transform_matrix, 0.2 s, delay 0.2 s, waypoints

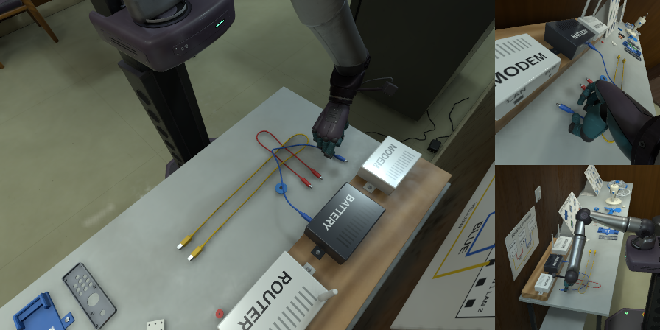R 521 110 24, 19 1 -98, 7 -100 0, 10, tips 17 30 107, 18 65 107, 6 44 74, -10 40 66, -22 39 59. Base. Camera 621 -338 621, -38 37 -85, 77 63 -7
matrix: 0.979 0.071 0.192 0.521 0.069 -0.997 0.015 0.110 0.192 -0.001 -0.981 0.024; gripper: 0.010; thumb: 0.017 0.030 0.107; index: 0.018 0.065 0.107; middle: 0.006 0.044 0.074; ring: -0.010 0.040 0.066; little: -0.022 0.039 0.059
base: 0.000 0.000 0.000

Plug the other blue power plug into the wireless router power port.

matrix: 0.979 0.071 0.192 0.525 0.069 -0.997 0.015 0.109 0.192 -0.001 -0.981 0.018; thumb: 0.017 0.028 0.106; index: 0.017 0.064 0.107; little: -0.021 0.039 0.059
base: 0.001 0.000 0.000
